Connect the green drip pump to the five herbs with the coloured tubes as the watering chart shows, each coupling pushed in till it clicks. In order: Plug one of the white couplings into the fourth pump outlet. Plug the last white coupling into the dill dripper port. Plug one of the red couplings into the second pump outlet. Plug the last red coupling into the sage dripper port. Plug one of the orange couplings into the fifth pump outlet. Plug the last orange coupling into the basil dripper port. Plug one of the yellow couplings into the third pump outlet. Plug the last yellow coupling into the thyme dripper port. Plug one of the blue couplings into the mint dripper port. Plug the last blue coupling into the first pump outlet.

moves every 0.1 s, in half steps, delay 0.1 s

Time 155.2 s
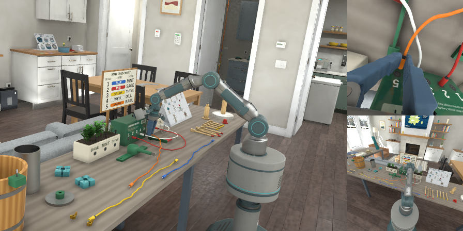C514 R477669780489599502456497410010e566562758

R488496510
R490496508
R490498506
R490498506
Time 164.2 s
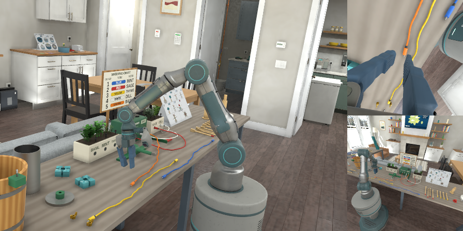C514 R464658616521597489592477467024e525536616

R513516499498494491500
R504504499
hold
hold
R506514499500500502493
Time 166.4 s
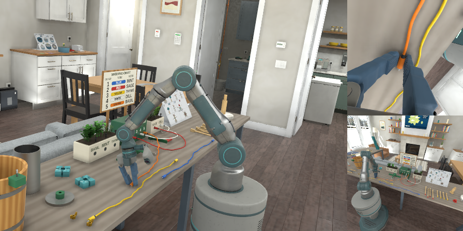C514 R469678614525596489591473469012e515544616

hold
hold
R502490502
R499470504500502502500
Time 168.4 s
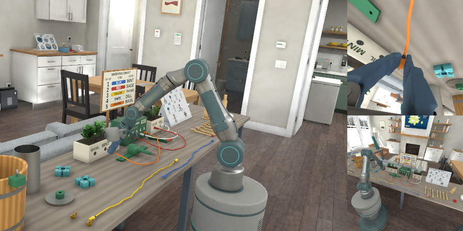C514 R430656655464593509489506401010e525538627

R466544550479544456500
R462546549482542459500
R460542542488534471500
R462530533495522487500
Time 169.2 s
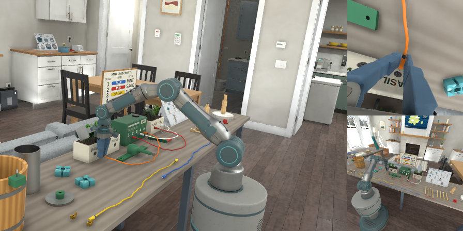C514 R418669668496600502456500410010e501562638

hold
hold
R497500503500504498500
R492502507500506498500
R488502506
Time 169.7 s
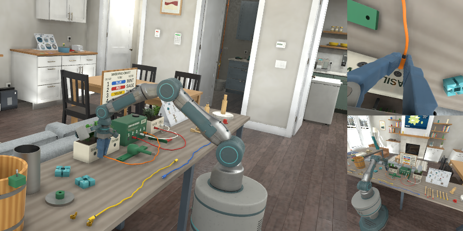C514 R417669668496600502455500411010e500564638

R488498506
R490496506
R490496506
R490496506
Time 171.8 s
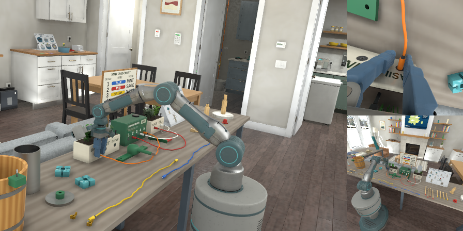C514 R413669670496600502454500411024e499566639

R543434501501510513500
R561420510503518525500
R576420517508524539500
R581430524512528546500
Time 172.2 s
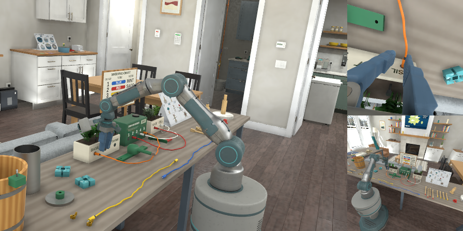C514 R423655671484599504447495415024e516546636

R587442532514530546500
R591450535513532544500
R599458534508536539500
R609464535501538531500
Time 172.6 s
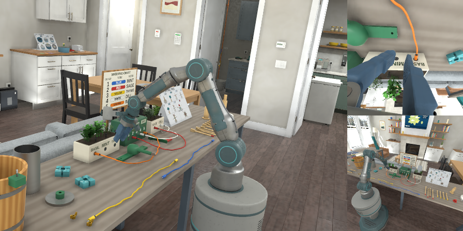C514 R441644677456587520433483428024e541530630

R615474536496540520500
R619484535489542512500
R622498533485542505500
R624508532484544500500
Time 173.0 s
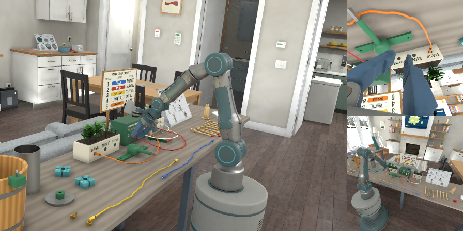C514 R465640684451582530418469452024e558524625

R622520531480544496500
R623528529479546493500
R619538527475546490500
R616546524472544490500
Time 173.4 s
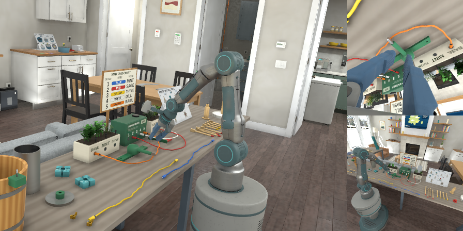C514 R490644690462587532408465485024e565522624

R610554520469544493500
R602562519470544497500
R590570518472542498500
R576576517476536497500
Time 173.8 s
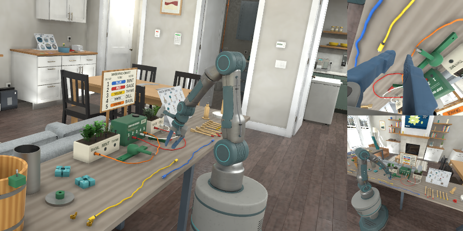C514 R513658694473594521409468525024e565524631

R550570513485524495500
R525556508491514494500
R508532502
hold
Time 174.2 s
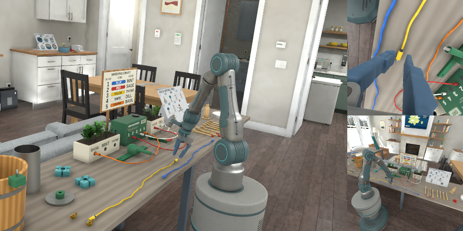C514 R520669696478596516412473539024e560527642

R502500498
hold
hold
hold
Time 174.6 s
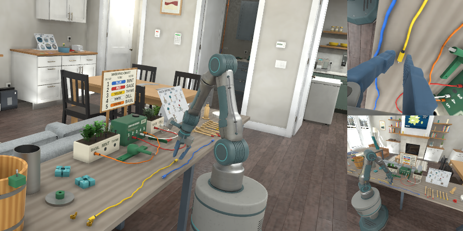C514 R520670697478596517412473539024e560528642

hold
R499498496
R499498494
hold
hold
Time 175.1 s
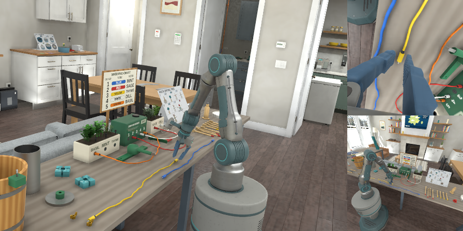C514 R520670696478596517412473539024e560527642

hold
R500510500500510500493
R500522502500516500500
R498528502500512500500
R498524502
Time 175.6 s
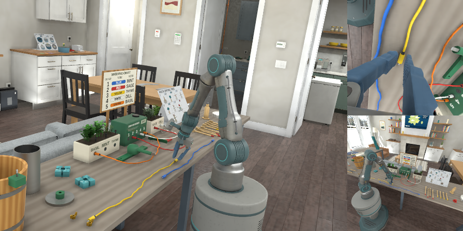C514 R520673697479596518415473545017e557529646

R498520502
R498514502
R500510500
R500506498
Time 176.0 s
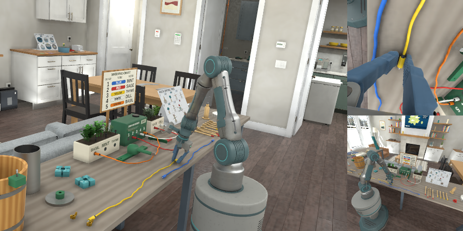C514 R519677697479596518415473546017e555531649

hold
hold
R500502498500500498483
hold
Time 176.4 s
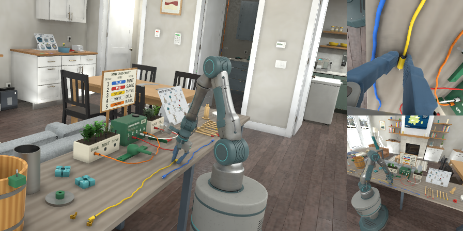C514 R519678697479596518415473546017e555531649

hold
hold
R500498498
R498478500502498500500
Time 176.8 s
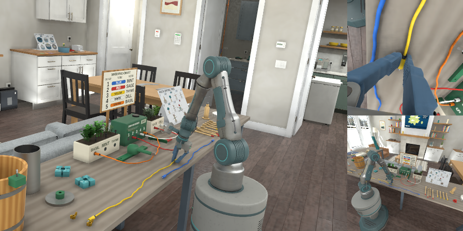C514 R519678697480596518415474546010e555531649

R495452505503496503500
R487420513511486505500
R478398526520476504500
R469388536529468500500
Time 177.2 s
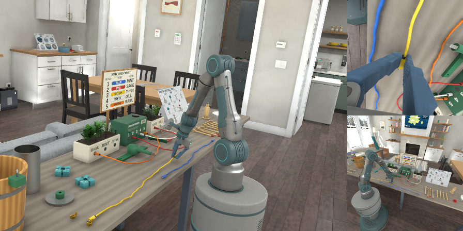C514 R517666700477595522413470538010e561526638

R463388545536464496500
R458392550540462495500
R453396555542462497500
R450404560541462499500
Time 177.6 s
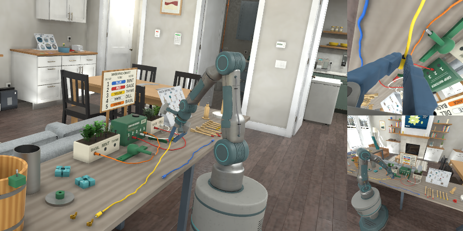C514 R509644709472588539406467506010e568523627

R444412565539460499500
R436426574539460492500
R430444583536460487500
R425478588529460482500
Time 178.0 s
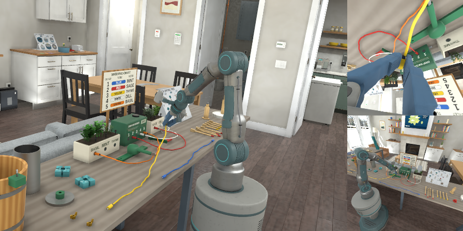C514 R495626727462576553409478466010e565523629

R427512588520462476500
R435548580509462469500
R448572568500462463500
R462588553486462462500
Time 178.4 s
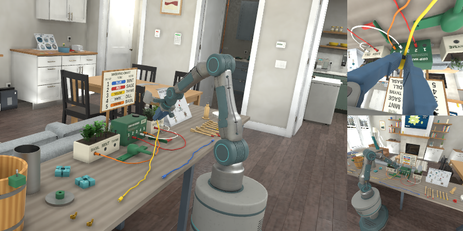C514 R482632742463579549418497443010e552532648

R470592541474464459500
R474592533463464463500
R473592531460464467500
R469590530463464473500
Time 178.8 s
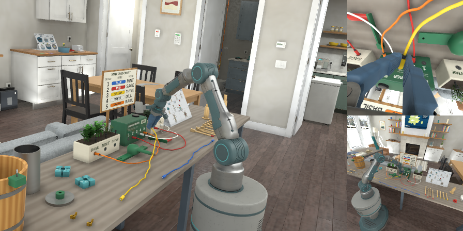C514 R476651751477595523436504423010e537550670

R467584529470466477500
R465564527483474486500
R467540521495484495500
R479516510
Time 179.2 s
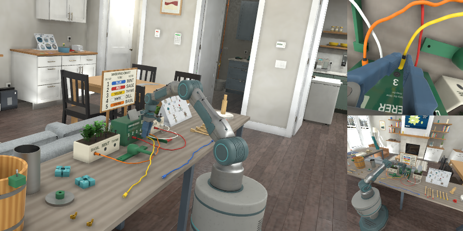C514 R468668758489599501455496411010e527573684

R493502503502498500500
hold
R500496498
hold
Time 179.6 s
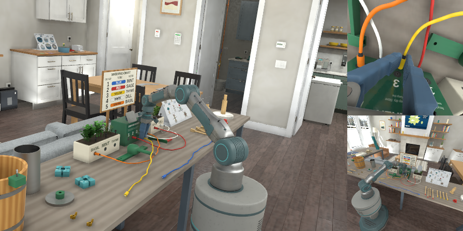C514 R467669759489599502456496410010e526575684

hold
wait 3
R496494501498502498500
R493492503
R489494504
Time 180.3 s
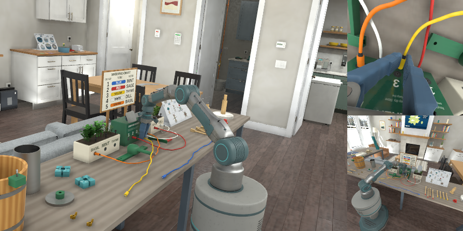C514 R466668760490599501456496411010e525577685

R489496504
R489498504
R489500504
R489498504
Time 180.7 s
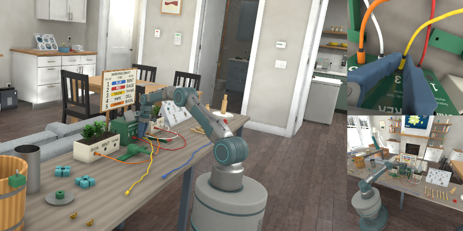C514 R464668761490599501456496411010e524580686

R487496505
R484496509
R482496508
hold
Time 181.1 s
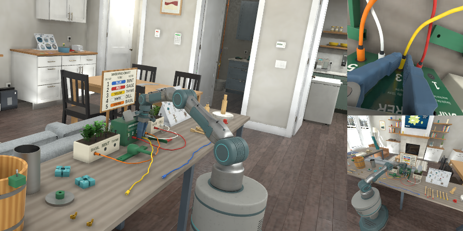C514 R462668761490600500455496411010e522583687

hold
R500498500
R505498497
R507498495
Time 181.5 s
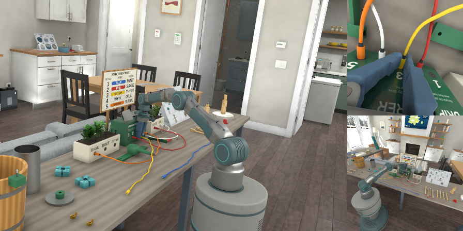C514 R462668762490599501455496411010e523583686

hold
R505498495
hold
R503496497500500500500
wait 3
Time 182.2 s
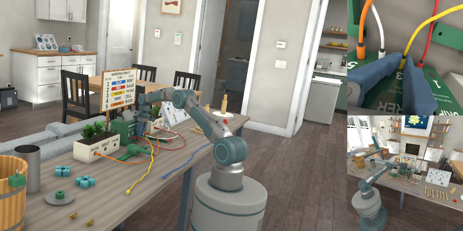C514 R462668762489599501456496410010e523582686

R503496497500500500514
hold
hold
hold
hold
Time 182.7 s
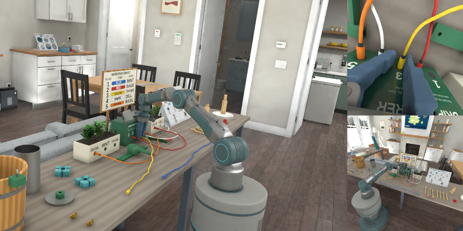C514 R462668762489599501456496410024e523582686

R509482488
R514462472500498498500
R514438446504494501500
R508428418507486504500
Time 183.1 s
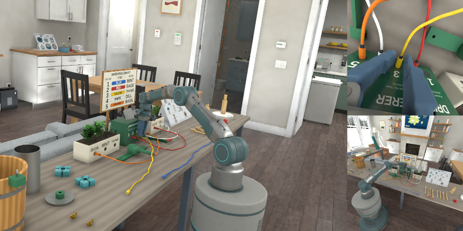C514 R464662757489599502457497410024e525572682

R503428394517482508500
R499436385526478512500
R496446382533476516500
R492454381536474520500
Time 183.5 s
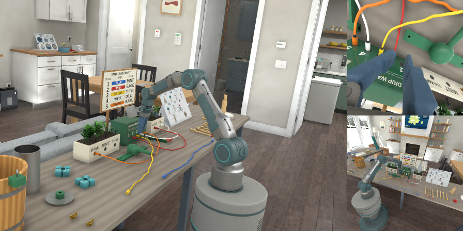C514 R463649734480596517471511405024e534545660

R490460379536472522500
R491464375532468523500
R494470372527466518500
R494476370522464513500
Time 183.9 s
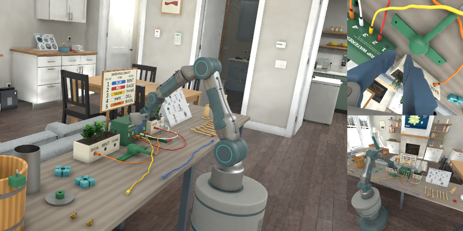C514 R461642709460585533489532406024e546530638

R493482365515462505500
R496488364512462501500
R496494364509460496500
R496500362506458491500
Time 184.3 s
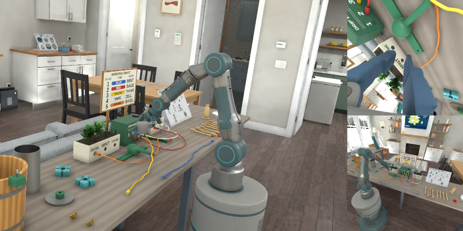C514 R460639681450581530514542410024e554525626

R496508360503456486500
R498512360502456484500
R500518363501456478500
R501522365498456471500
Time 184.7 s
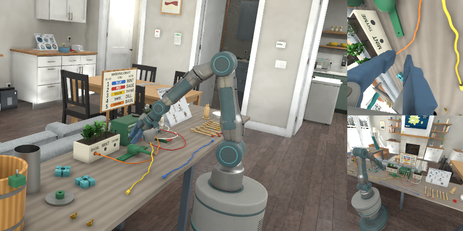C514 R460643650453587516549540423024e557523619

R502528371494456462500
R505532376492456455500
R506536382490458453500
R507538387487460450500
